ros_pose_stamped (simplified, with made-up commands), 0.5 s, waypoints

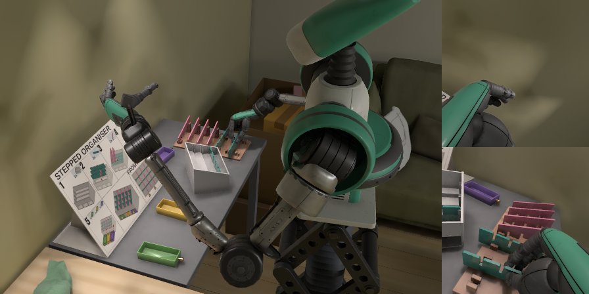R 350 -535 823, 15 36 -92, 99 -14 10, 0, tips 15 39 124, 24 53 126, 6 53 125, -10 40 64, -21 39 57. L 500 75 1333, -4 -98 17, -99 7 13, 96, tips 15 12 123, 21 -106 124, 4 -106 125, -13 -107 122, -28 -104 102. Base. Camera 41 1158 1920, 18 -82 -55, -98 -22 1
right_pose: {position: {x: 0.3499, y: -0.5346, z: 0.8226}, orientation: {x: -0.734, y: -0.651, z: -0.176, w: 0.086}}
right_gripper: {position: 0.0000}
right_thumb: {thumb_x: 0.0151, thumb_y: 0.0388, thumb_z: 0.1244}
right_index: {index_x: 0.0242, index_y: 0.0526, index_z: 0.1258}
right_middle: {middle_x: 0.0063, middle_y: 0.0534, middle_z: 0.1251}
right_ring: {ring_x: -0.0100, ring_y: 0.0400, ring_z: 0.0636}
right_little: {little_x: -0.0210, little_y: 0.0394, little_z: 0.0574}
left_pose: {position: {x: 0.5004, y: 0.0749, z: 1.3330}, orientation: {x: 0.474, y: -0.434, z: 0.492, w: 0.587}}
left_gripper: {position: 0.0960}
left_thumb: {thumb_x: 0.0150, thumb_y: 0.0120, thumb_z: 0.1231}
left_index: {index_x: 0.0211, index_y: -0.1056, index_z: 0.1242}
left_middle: {middle_x: 0.0040, middle_y: -0.1062, middle_z: 0.1253}
left_ring: {ring_x: -0.0126, ring_y: -0.1069, ring_z: 0.1215}
left_little: {little_x: -0.0281, little_y: -0.1044, little_z: 0.1022}
base: {forward: 0.0000, left: 0.0000, turn_left: 0.000}

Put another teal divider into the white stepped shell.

right_pose: {position: {x: 0.3570, y: -0.5127, z: 0.8622}, orientation: {x: -0.713, y: -0.673, z: -0.170, w: 0.095}}
right_thumb: {thumb_x: 0.0171, thumb_y: 0.0569, thumb_z: 0.1169}
right_index: {index_x: 0.0212, index_y: 0.0416, index_z: 0.1218}
right_middle: {middle_x: 0.0053, middle_y: 0.0444, middle_z: 0.1211}
right_ring: {ring_x: -0.0099, ring_y: 0.0399, ring_z: 0.0584}
right_little: {little_x: -0.0209, little_y: 0.0394, little_z: 0.0546}
